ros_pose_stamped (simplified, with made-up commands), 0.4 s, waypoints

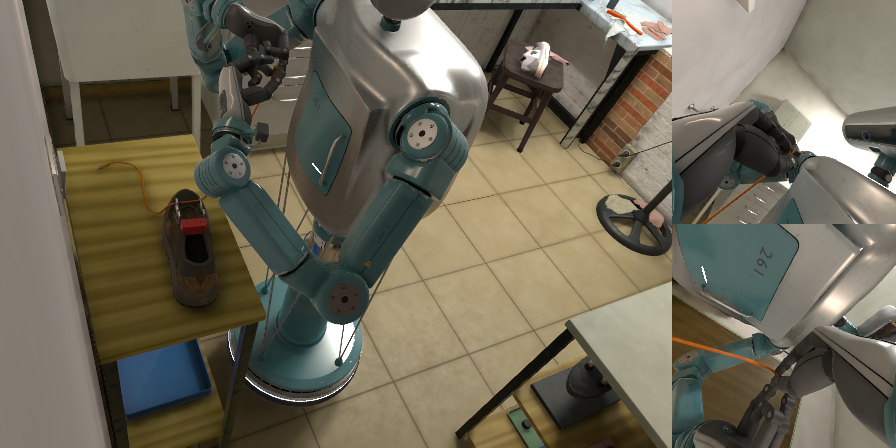R 260 14 463, 12 98 -15, -99 13 8, 0, tips 15 38 124, 17 55 125, 6 44 63. L 270 32 479, -89 -44 10, -44 83 -35, 6, tips 15 -32 124, 15 -62 126, 6 -43 70. Base. Camera 604 781 1010, -42 -54 -73, -89 38 23
right_pose: {position: {x: 0.2600, y: 0.0142, z: 0.4629}, orientation: {x: -0.482, y: 0.586, z: 0.451, w: 0.470}}
right_gripper: {position: 0.0000}
right_thumb: {thumb_x: 0.0151, thumb_y: 0.0375, thumb_z: 0.1239}
right_index: {index_x: 0.0166, index_y: 0.0554, index_z: 0.1252}
right_middle: {middle_x: 0.0064, middle_y: 0.0443, middle_z: 0.0635}
left_pose: {position: {x: 0.2704, y: 0.0320, z: 0.4790}, orientation: {x: 0.033, y: -0.669, z: 0.292, w: 0.683}}
left_gripper: {position: 0.0057}
left_thumb: {thumb_x: 0.0147, thumb_y: -0.0321, thumb_z: 0.1244}
left_index: {index_x: 0.0154, index_y: -0.0622, index_z: 0.1258}
left_middle: {middle_x: 0.0063, middle_y: -0.0434, middle_z: 0.0698}
base: {forward: 0.0000, left: 0.0000, turn_left: 0.000}

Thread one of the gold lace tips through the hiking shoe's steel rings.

right_pose: {position: {x: 0.2703, y: 0.0124, z: 0.4384}, orientation: {x: -0.453, y: 0.632, z: 0.432, w: 0.457}}
right_gripper: {position: 0.0003}
right_thumb: {thumb_x: 0.0161, thumb_y: 0.0472, thumb_z: 0.1209}
right_index: {index_x: 0.0180, index_y: 0.0461, index_z: 0.1219}
right_middle: {middle_x: 0.0063, middle_y: 0.0443, middle_z: 0.0633}
left_pose: {position: {x: 0.3058, y: 0.0457, z: 0.4642}, orientation: {x: 0.027, y: -0.712, z: 0.289, w: 0.639}}
left_thumb: {thumb_x: 0.0149, thumb_y: -0.0322, thumb_z: 0.1244}
left_index: {index_x: 0.0149, index_y: -0.0619, index_z: 0.1257}
left_middle: {middle_x: 0.0063, middle_y: -0.0433, middle_z: 0.0729}
base: {forward: -0.0001, left: 0.0001, turn_left: 0.000}
